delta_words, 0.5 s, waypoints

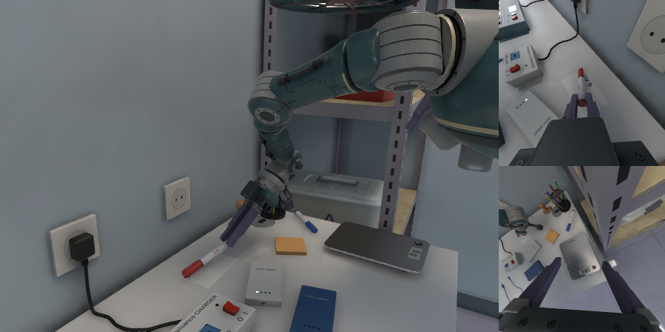R 409 141 821, -40 90 15, 84 30 46, 80. L -40 375 712, -58 70 -42, -59 0 81, 15. Camera 434, 0 28 96, 100 -2 0

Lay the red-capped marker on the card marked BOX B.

R right 0 L right 9 down 37 away 7 tipaway 0 close 15
